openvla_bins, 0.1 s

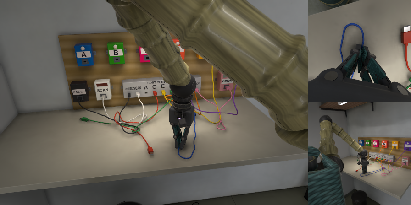R 101 148 839, 2 90 43, -93 -15 35, 4. Base. Camera 527, -3 -90 -44

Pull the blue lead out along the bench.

120 131 117 125 121 126 0 128 128 128
